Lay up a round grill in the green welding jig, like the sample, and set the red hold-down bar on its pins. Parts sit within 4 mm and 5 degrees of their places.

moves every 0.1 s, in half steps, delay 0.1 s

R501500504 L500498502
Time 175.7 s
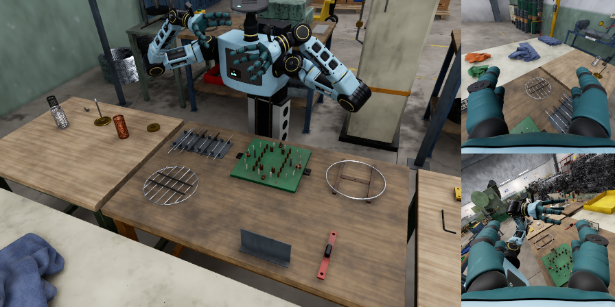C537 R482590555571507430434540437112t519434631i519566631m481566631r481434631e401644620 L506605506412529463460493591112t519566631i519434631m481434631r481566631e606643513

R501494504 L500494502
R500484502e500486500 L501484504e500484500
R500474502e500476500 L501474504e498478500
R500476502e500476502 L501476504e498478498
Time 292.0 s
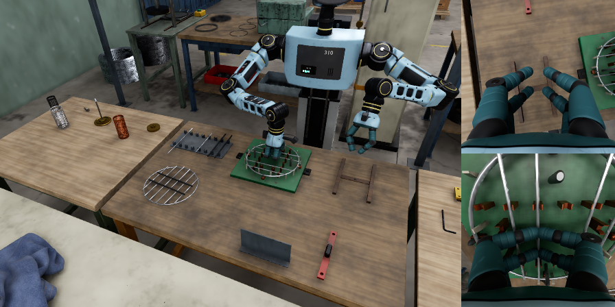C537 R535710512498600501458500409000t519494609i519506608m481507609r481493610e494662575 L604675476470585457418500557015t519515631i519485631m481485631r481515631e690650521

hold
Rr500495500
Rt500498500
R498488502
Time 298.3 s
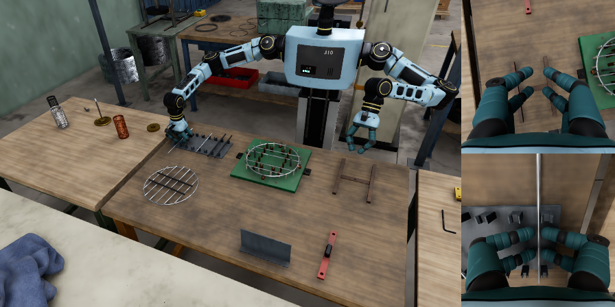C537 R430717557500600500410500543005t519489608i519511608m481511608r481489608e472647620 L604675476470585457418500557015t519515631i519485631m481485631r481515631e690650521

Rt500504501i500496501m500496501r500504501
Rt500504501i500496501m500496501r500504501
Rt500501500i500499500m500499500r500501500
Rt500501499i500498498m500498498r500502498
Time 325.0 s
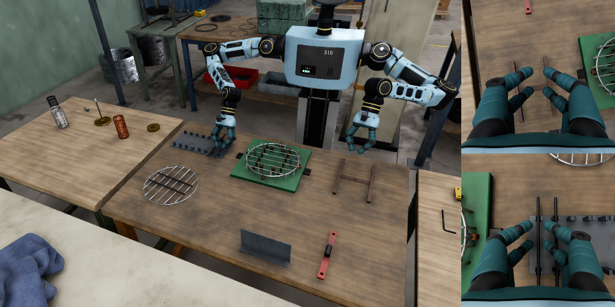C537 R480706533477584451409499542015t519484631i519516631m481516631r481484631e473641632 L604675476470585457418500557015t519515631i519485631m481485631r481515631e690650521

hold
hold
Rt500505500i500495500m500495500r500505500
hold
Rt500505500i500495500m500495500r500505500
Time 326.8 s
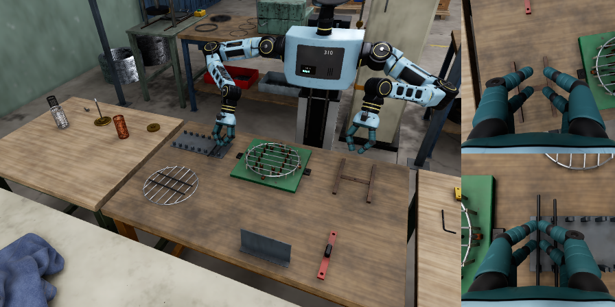C537 R480702533477584451409499542000t518493631i519507630m481509631r481491631e473639632 L604675476470585457418500557015t519515631i519485631m481485631r481515631e690650521

R572432463
R593454450e505586415
R604472444
R610486442
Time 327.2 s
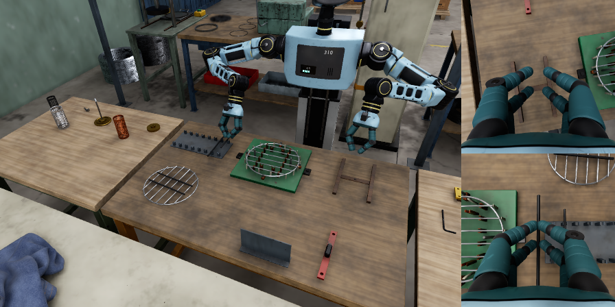C537 R491689527477584451409500542000t518493630i519507630m481509631r481491631e473646625 L604675476470585457418500557015t519515631i519485631m481485631r481515631e690650521

R612492442498500498500t500502500i500497499
R612496444
R612498444
R610502444e563538387
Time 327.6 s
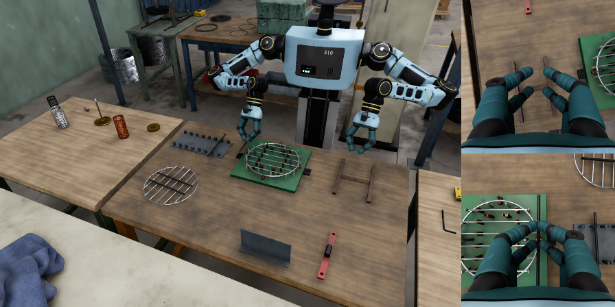C537 R510688517477584451409500542000t518493630i519507630m481509631r481491631e479661604 L604675476470585457418500557015t519515631i519485631m481485631r481515631e690650521

R608504445500500500500e566526395
R599510449e564518410
R585516458
R557522473
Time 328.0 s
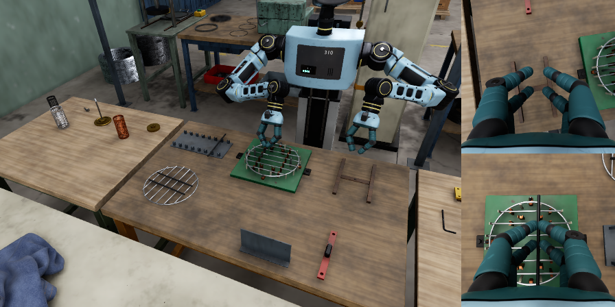C537 R529689506477584451409500542000t518493631i519507630m481509631r481491631e491667584 L604675476470585457418500557015t519515631i519485631m481485631r481515631e690650521

R532524487
R512518497
hold
hold
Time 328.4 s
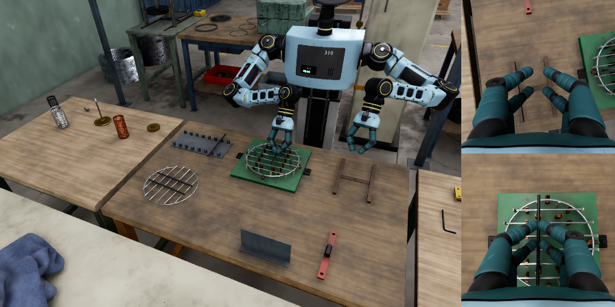C537 R537693502477584451409500542000t518493631i519507630m481509631r481491631e496669579 L604675476470585457418500557015t519515631i519485631m481485631r481515631e690650521

hold
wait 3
R497498503
hold
hold
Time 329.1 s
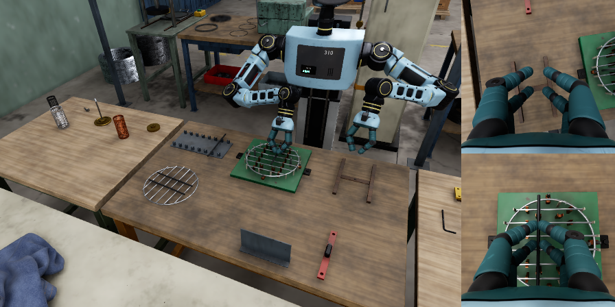C537 R537693502477584451409500542000t518493631i519507630m481509631r481491631e496670579 L604675476470585457418500557015t519515631i519485631m481485631r481515631e690650521

hold
R498512502
R498526502500498500500
R498540502
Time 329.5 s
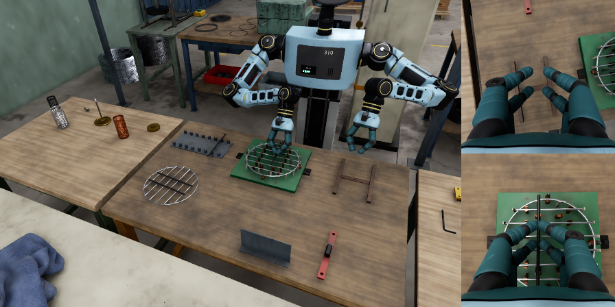C537 R537694502477584451409500542000t518493631i519507630m481509631r481491631e496670580 L604675476470585457418500557015t519515631i519485631m481485631r481515631e690650521

R498546502
R498540502500498500500
R499530504
R501516504
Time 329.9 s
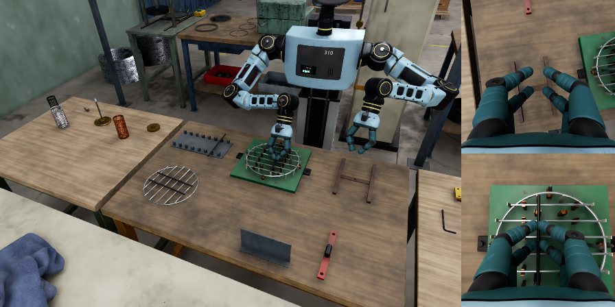C537 R537702502478584450409500541000t518493631i519507630m481509631r481491631e496672582 L604675476470585457418500557015t519515631i519485631m481485631r481515631e690650521

hold
hold
hold
Rt500501499i500498499m500496498r500504498
Rt500497500i500502500m500500499r500500499
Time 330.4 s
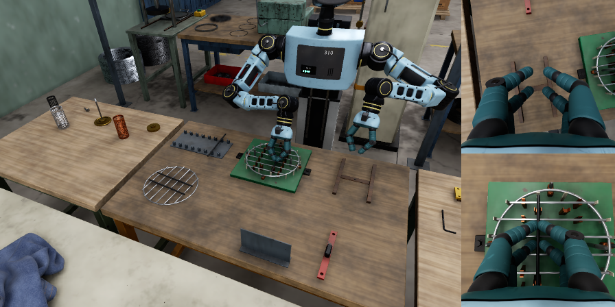C537 R537703502478584450408500540000t518493631i519507630m481509631r481491631e496673583 L604675476470585457418500557015t519515631i519485631m481485631r481515631e690650521

Rt500492501i500507501m500505500r500495500
Rt500491501i500509501m500507500r500494500
Rr500494500
Ri500504500r500497500
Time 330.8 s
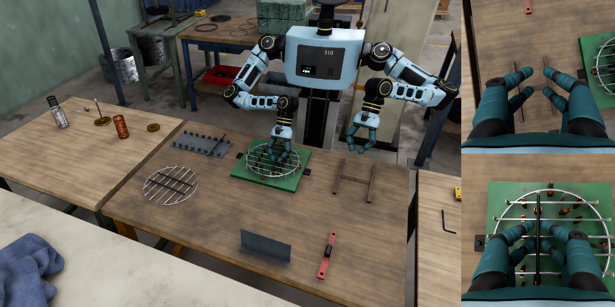C537 R537703502478584450408500540012t518485631i519513631m481514631r481486631e496673583 L604675476470585457418500557015t519515631i519485631m481485631r481515631e690650521

hold
hold
R498490502
R498476502e496488491
R493456506e491482490
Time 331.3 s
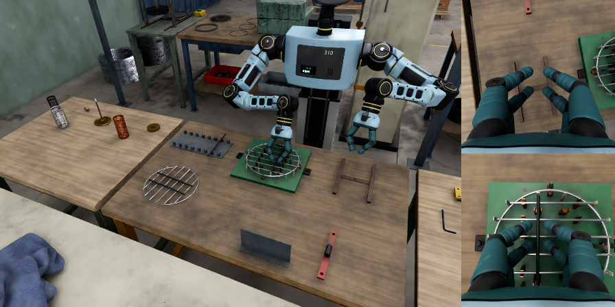C537 R537702502478584450408500540016t519484631i519516631m481516631r481484631e496673583 L604675476470585457418500557015t519515631i519485631m481485631r481515631e690650521

R484436510e484476491
R462432521e471474509
R434442535e453474537
R411460549502502500500e441474565
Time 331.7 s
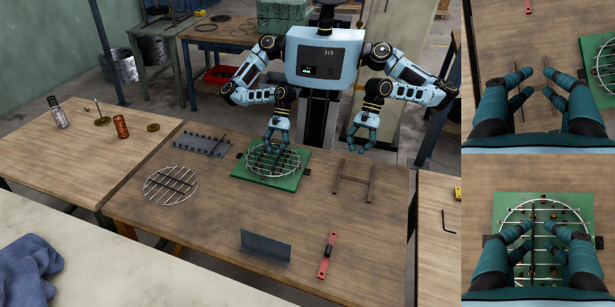C537 R533692504478584450408500540016t519484631i519516631m481516631r481484631e493669582 L604675476470585457418500557015t519515631i519485631m481485631r481515631e690650521

R398476556e437470584
R394488559e438466598
R394496559500502500500e442458605
R394498559
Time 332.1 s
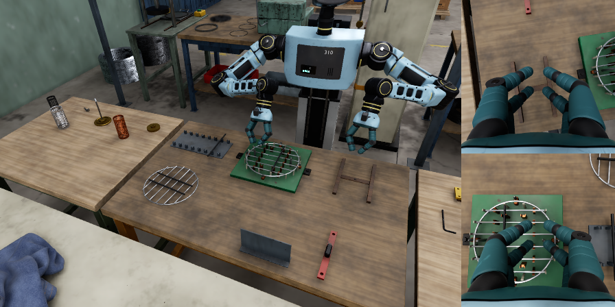C537 R515688514478584450409501541016t519484631i519516631m481516631r481484631e483664596 L604675476470585457418500557015t519515631i519485631m481485631r481515631e691650521

R394498559
R394498559
R396500556
R396502556
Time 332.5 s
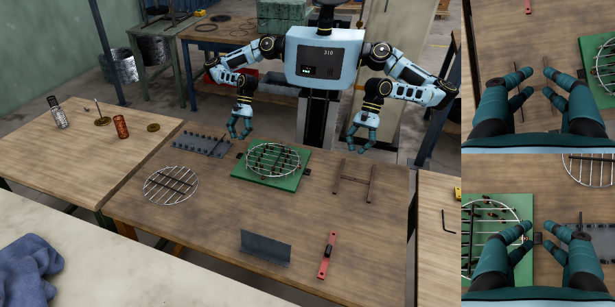C537 R496688524478584450409501541016t519484631i519516631m481516631r481484631e474653617 L604675476470585457418500557015t519515631i519485631m481485631r481515631e690650521

R396504556500502502500
R404510555
R416518548
R439526536
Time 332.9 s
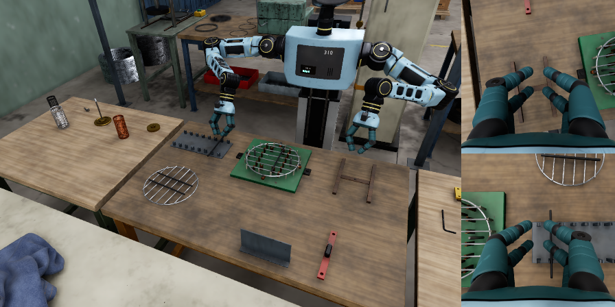C537 R478689534477584451409500542016t519484631i519516631m481516631r481484631e472634633 L604675476470585457418500557015t519515631i519485631m481485631r481515631e690650521

R464528522
R486524509
R497514505
hold
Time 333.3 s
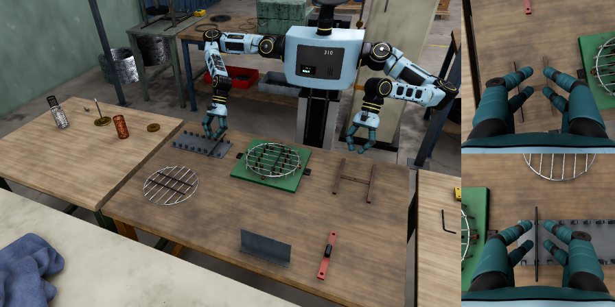C537 R471694537477584451409500542016t519484631i519516631m481516631r481484631e473627637 L604675476470585457418500557015t519515631i519485631m481485631r481515631e690650521

hold
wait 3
R504498499
hold
hold
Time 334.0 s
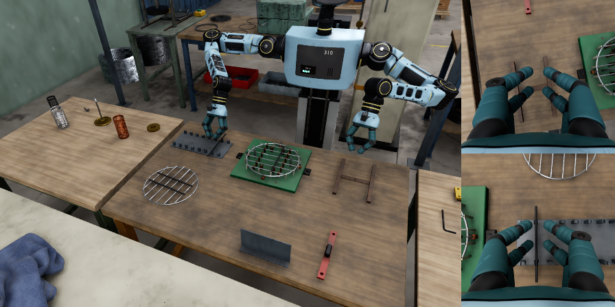C537 R471694537477584451409500542016t519484631i519516631m481516631r481484631e473627637 L604675476470585457418500557015t519515631i519485631m481485631r481515631e690650521

hold
R502510502
R504520501
R506534501
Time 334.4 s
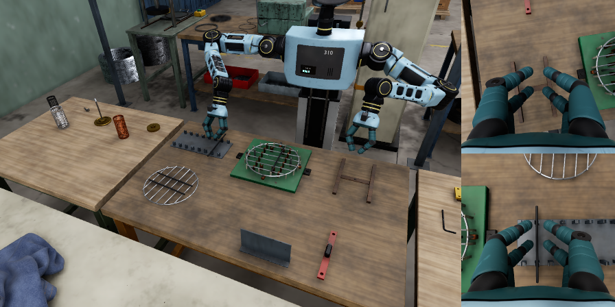C537 R472695537477584451409500542016t519484631i519516631m481516631r481484631e473628637 L604675476470585457418500557015t519515631i519485631m481485631r481515631e690650521

R506542501
R506544501
R504540501
R502530502
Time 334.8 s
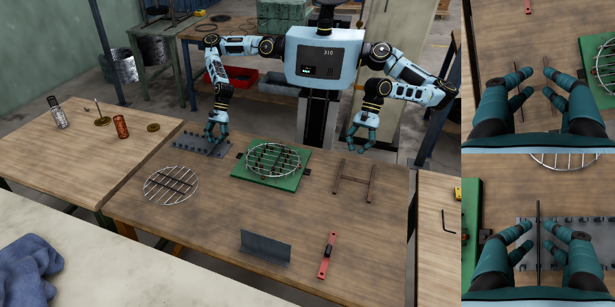C537 R472703536477584451409500542016t519484631i519516631m481516631r481484631e473632636 L604675476470585457418500557015t519515631i519485631m481485631r481515631e690650521

R502522502
R502512502
hold
hold
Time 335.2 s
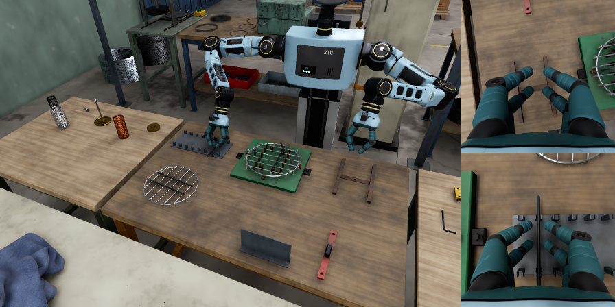C537 R473707537477584451409500542016t519484631i519516631m481516631r481484631e473635635 L604675476470585457418500557015t519515631i519485631m481485631r481515631e690650521

hold
Rt500506500i500495500m500496500r500505500
hold
Rt500506500i500495500m500496500r500505500
Rt500506500i500495500m500496500r500505500
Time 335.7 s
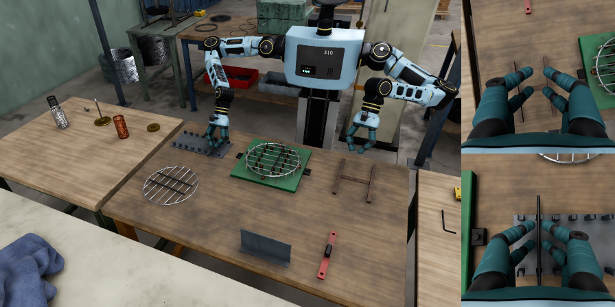C537 R473707536477584451409500542007t518489631i519512631m481513631r481488631e473635635 L604675476470585457418500557015t519515631i519485631m481485631r481515631e690650521

Rt500506500i500495500m500496500r500505500
Ri500495500m500496500r500505500
Rt500501500i500497500m500499500r500501500
Rt500504498i500495498m500495498r500505498
Rt500507496i500490495m500489495r500511495
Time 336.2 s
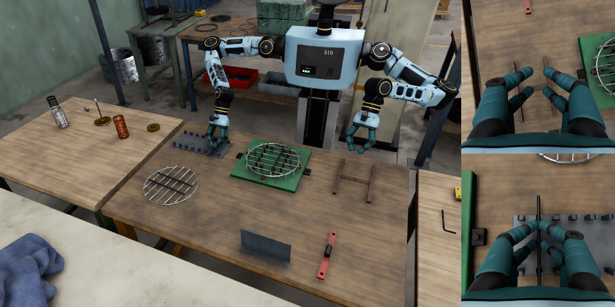C537 R473707537477584451409500542000t518494632i519508632m481511631r481491632e473635635 L604675476470585457418500557015t519515631i519485631m481485631r481515631e690650521

Rm500490495r500510495
R500496502t500502499i500497498m500496498r500504498
R500484502
R502468502
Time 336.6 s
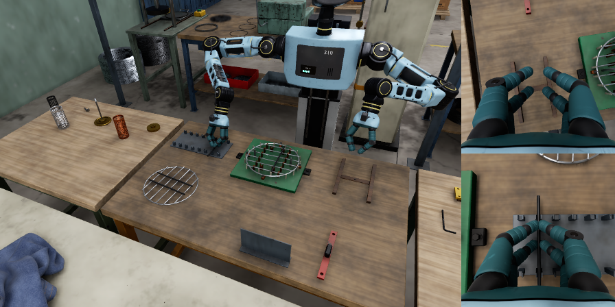C537 R473707536477584451409500542000t518495631i519507631m481510631r481492631e473635635 L604675476470585457418500557015t519515631i519485631m481485631r481515631e690650521

R506444501t500502499
R514426497
R537422481
R562432467
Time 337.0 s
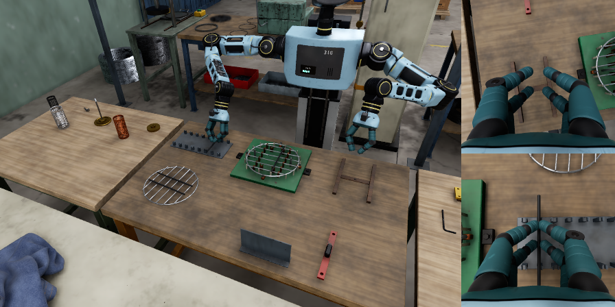C537 R473698536477584451409500542000t518495631i519508631m481511631r481492631e473631636 L604675476470585457418500557015t519515631i519485631m481485631r481515631e690650521

R586450454
R597468447e500604420
R604484444
R606492443
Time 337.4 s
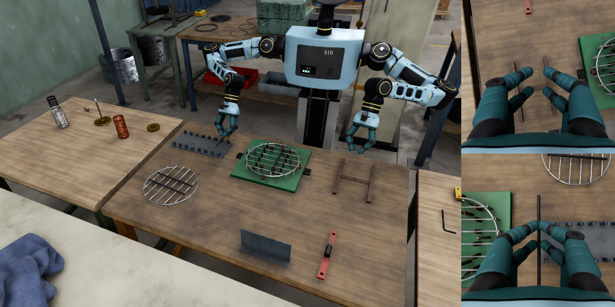C537 R489688528477584451409500542000t518495631i519508631m481511631r481492631e473647623 L604675476470585457418500557015t519515631i519485631m481485631r481515631e690650521

R608496443498498500500
R606498443
R606502445
R605506446e552546394
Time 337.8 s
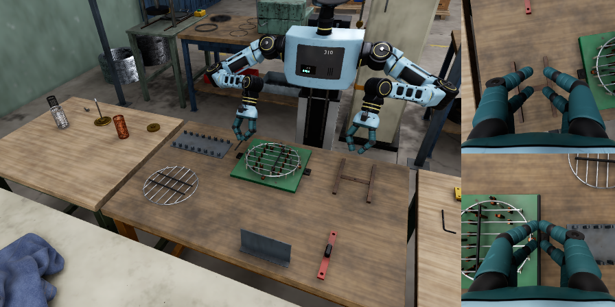C537 R508688517477584451409500542000t518495631i519508631m481511631r481492631e480662603 L604675476470585457418500557015t519515631i519485631m481485631r481515631e690650521

R596510452e551534407
R579514461i500497499e545524428
R554520475
R528522488
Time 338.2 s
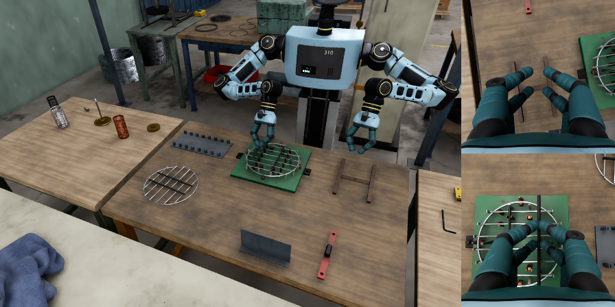C537 R522690509477584451409500542000t518495631i519508631m481511631r481492631e487667591 L604675476470585457418500557015t519515631i519485631m481485631r481515631e690650521

R510518498i500497498
R502508502
hold
Rt500501499
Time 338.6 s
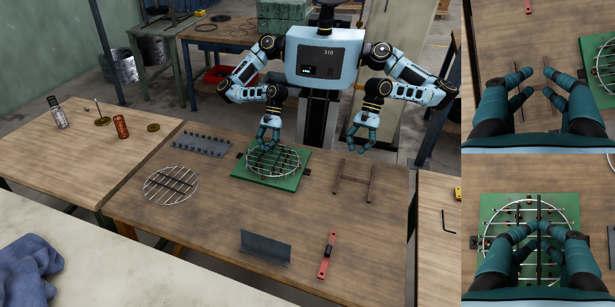C537 R526693507477584450409500542000t518495631i519508630m481511631r481492631e489669589 L604675476470585457418500557015t519515631i519485631m481485631r481515631e690650521

hold
Ri500497499
Rt500502499
hold
hold
R498500502
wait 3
R499508504
R499518504
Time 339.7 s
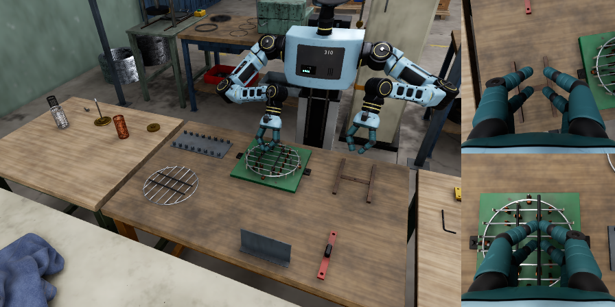C537 R526693507478584450409500541000t518494630i519508630m481511631r481492631e489669589 L604675476470585457418500557015t519515631i519485631m481485631r481515631e690650521

R499528504i500496499
R498534502
R498536502
R498532502
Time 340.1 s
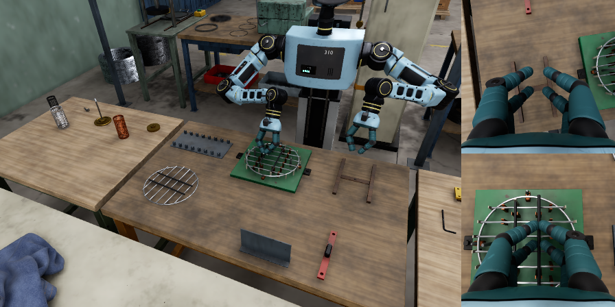C537 R526697507478584450409500541000t518494630i519508630m481511631r481492631e489670591 L604675476470585457418500557015t519515631i519485631m481485631r481515631e690650521

R501526504
R501518504
R500510502
R498504502502500500500
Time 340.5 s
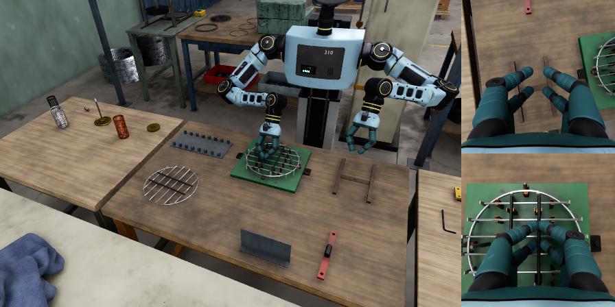C537 R526703508478584450409500541000t518494630i519507631m481510631r481492631e490672592 L604675476470585457418500557015t519515631i519485631m481485631r481515631e690650521

hold
hold
hold
hold
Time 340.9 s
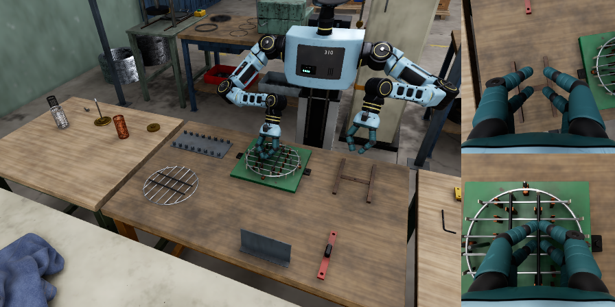C537 R526703508478584451409500541000t518494630i519507631m481510630r481492631e490672592 L604675476470585457418500557015t519515631i519485631m481485631r481515631e690650521

Rt500501500i500498499m500497499r500504498
Rt500496500i500502500m500501500r500499499
Rt500491501i500507501m500504501r500494500
Rt500491500i500508500m500505500r500493500
Ri500506500m500505500r500494500
Rt500497500m500503500
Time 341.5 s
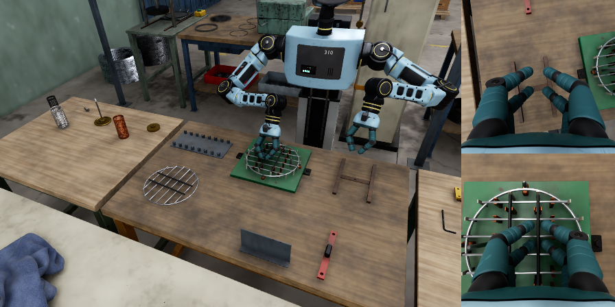C537 R526703508478584451409500541011t519486631i519514631m481514631r481486631e490672592 L604675476470585457418500557015t519515631i519485631m481485631r481515631e690650521

Rr500499500
hold
R500490502
R500472502
R500446502e492482483
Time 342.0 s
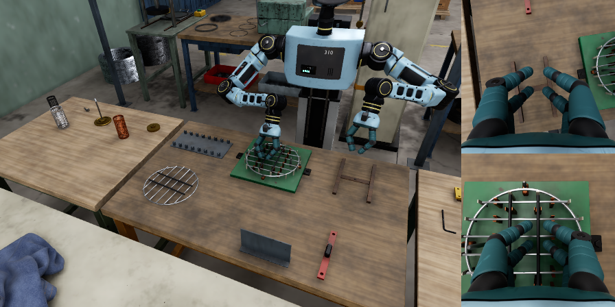C537 R526703508478584451409500541015t519484631i519515631m481516631r481484631e490672592 L604675476470585457418500557015t519515631i519485631m481485631r481515631e690650521

R499420504e489474478
R487404513e482466484
R467398528
R447404545
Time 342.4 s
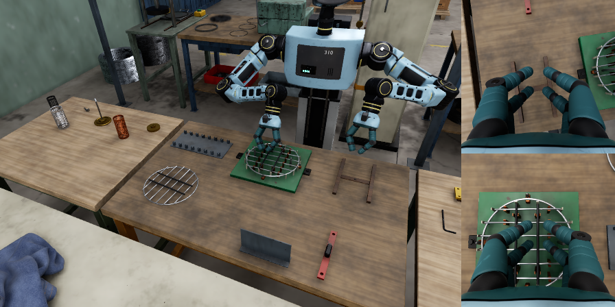C537 R525688509478584451409500541015t519484631i519515631m481516631r481484631e487666590 L604675476470585457418500557015t519515631i519485631m481485631r481515631e690650521

R430416561498500500500
R419430570
R412442575
R409450578e451436611
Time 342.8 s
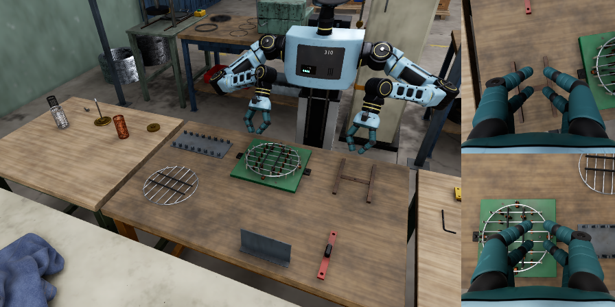C537 R514675517478584450409501541015t519484631i519515631m481516631r481484631e480661598 L604675476470585457418500557015t519515631i519485631m481485631r481515631e691650522

R407454578e457418627
R411458576e468398639
R418466572e487366640
R435478558e503346622
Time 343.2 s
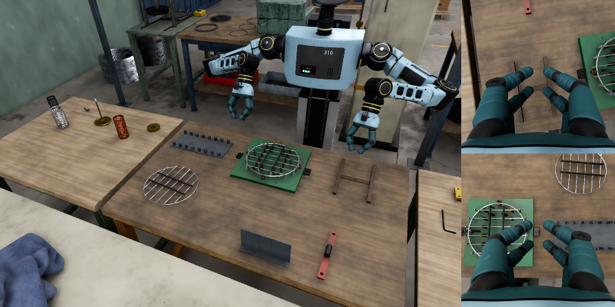C537 R498667531478584450409501541015t519484631i519515631m481516631r481484631e472647620 L604675476470585457418500557015t519515631i519485631m481485631r481515631e690650521

R458494540
R478502521
R492504510
hold
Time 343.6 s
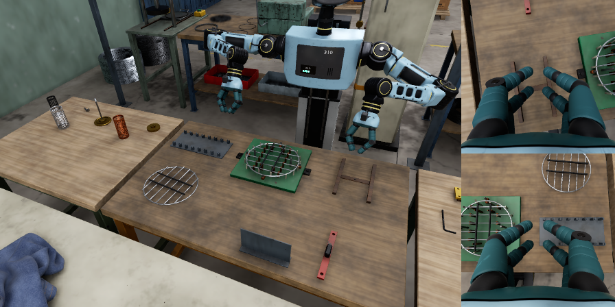C537 R489665539478584450409500541015t519484631i519516631m481516631r481484631e474623638 L604675476470585457418500557015t519515631i519485631m481485631r481515631e690650521

hold
hold
hold
hold
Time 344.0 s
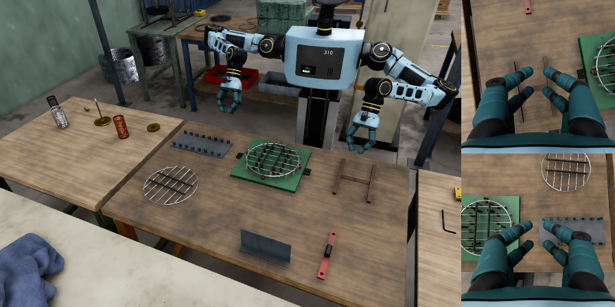C537 R488665539478584450409501541015t519484631i519516631m481516631r481484631e474621639 L604675476470585457418500557015t519515631i519485631m481485631r481515631e690650521

hold
R502500502
hold
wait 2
B502500495
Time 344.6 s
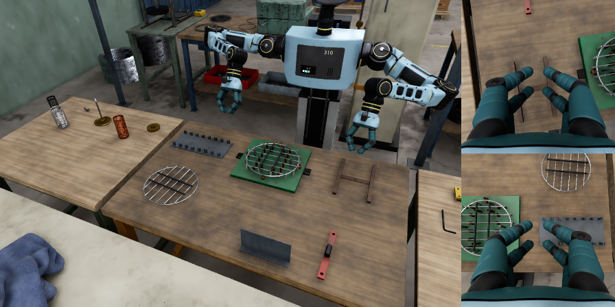C537 R488665539478584450409500541015t519484631i519516631m481516631r481484631e474621638 L604675476470585457418500557015t519515631i519485631m481485631r481515631e690650521

B509501482
B519501464
B527501450
B530502443
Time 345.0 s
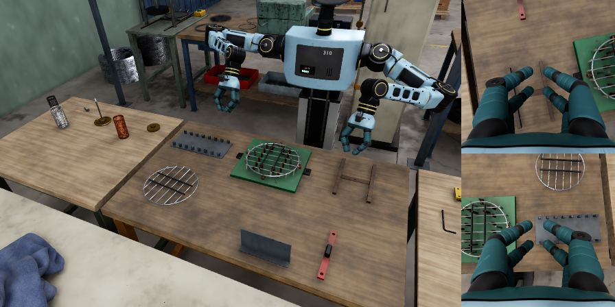C537 R482665543474584452412500548015t519484631i519516631m481516631r481484631e475622643 L592675472467585459422500563015t519515631i519485631m481485631r481515631e679650506

B529502443
B525501451
B517501467
B508501486
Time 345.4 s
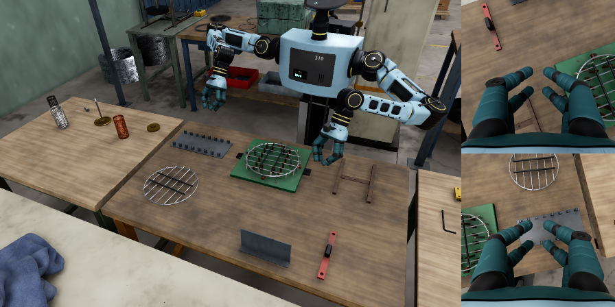C537 R469666549468584456420501560015t519484631i519516631m481516631r481484631e477621650 L568676463462585465432500573015t519515631i519485631m481485631r481515631e663650489

hold
hold
hold
hold
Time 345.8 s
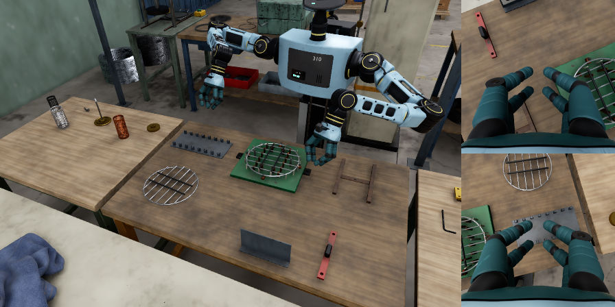C537 R468665551466584457422500562015t519484631i519516631m481516631r481484631e478621651 L565675463460585465434500575015t519515631i519485631m481485631r481515631e659650486

hold
hold
R503498503
hold
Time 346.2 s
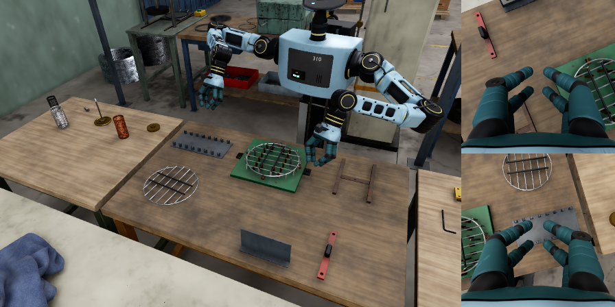C537 R467666551467584457422501562015t519484631i519516631m481516631r481484631e478621651 L564675462461585465434500575015t519515631i519485631m481485631r481515631e659650486

hold
hold
L501492485500498500500t500506500i500494500m500494500r500506500
L499484467500496500500t500507500i500493500m500493500r500507500
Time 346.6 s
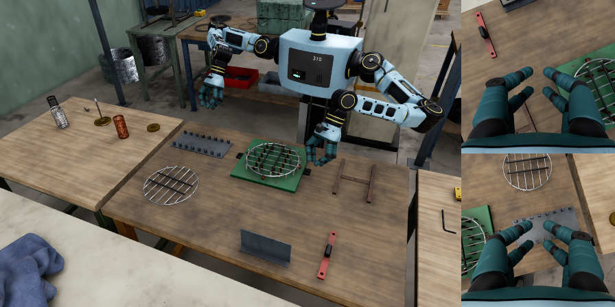C537 R467665551467584457421501562015t519484631i519516631m481516631r481484631e478621651 L564675463461585465434500575015t519515631i519485631m481485631r481515631e659650486

L499474443500492500500
L496468421500488500500
L496470400500484500500
L495476388500482500500r500501500
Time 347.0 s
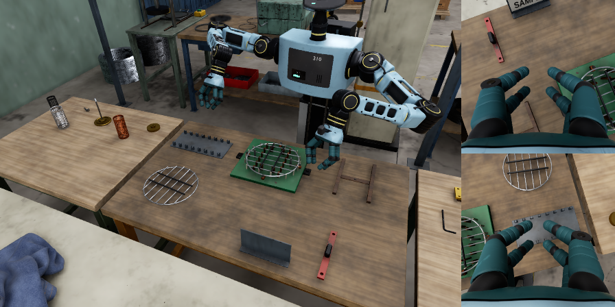C537 R467665551466584457422500562015t519484631i519516631m481516631r481484631e478621651 L564671453462585464431500572028t519522631i519478631m481478631r481522631e656649484

L496488382498482500500
L497500380498482500500
L497516380498480500500
L498530384498480500500
